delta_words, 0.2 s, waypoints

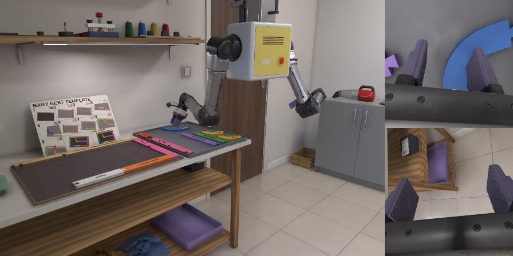R 688 383 1926, -74 56 39, 65 42 64, 94. L -121 452 1804, -46 87 -17, -34 0 94, 54. Base. Camera 513, 0 26 97, 100 1 0

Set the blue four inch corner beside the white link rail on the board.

R left 2 down 1 near 1 tipaway 0 L left 3 up 1 near 2 cw 1 B502474475
